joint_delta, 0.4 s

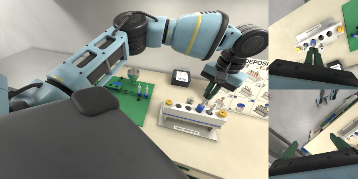R joints 4 131 41 106 -44 98 -141, 349 -314 1305, 0 0 -100, 0 100 0, 110. L joints 123 19 -100 79 106 -88 49, 535 90 1102, 1 0 -100, 15 99 0, 7. Torso joints 481. Base. Head 48 43. Camera 115 62 1409, 49 55 -68, 75 -67 0

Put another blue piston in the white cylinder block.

L487502496505490511503493 B500500500 E500500
